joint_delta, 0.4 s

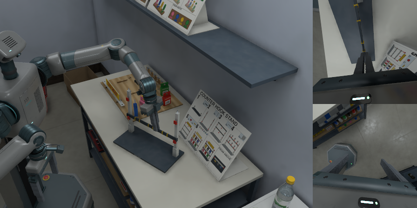R joints 103 83 -78 137 -70 105 -123, 353 -409 1014, 0 0 -100, 0 -100 0, 128. L joints 101 24 -105 84 -85 69 28, 723 93 910, 18 -11 -98, 52 86 0, 5. Torso joints 634. Base. Camera 876 -1140 1999, -10 80 -60, 99 12 0

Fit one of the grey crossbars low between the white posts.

R499500500500499499500500 L494496486500494484505495 B500500500
